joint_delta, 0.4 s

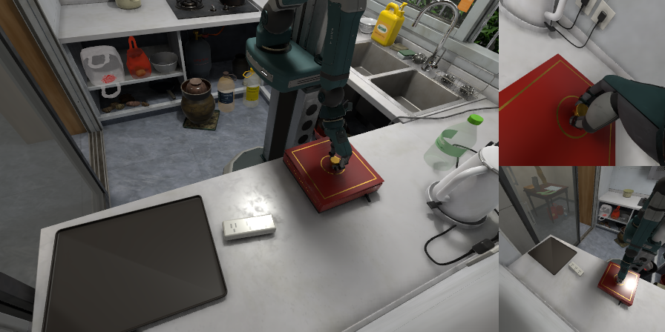R joints -89 40 128 -21 7, 46 458 845, -7 -6 -100, 10 99 -7, 19, tips 15 28 124, 21 62 125, 5 62 125. Torso joints 680. Base. Camera 613 839 1494, -33 -57 -76, -89 45 5

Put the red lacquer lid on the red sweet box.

R501514495491500485t500506499i500497499m500497499 B500500500
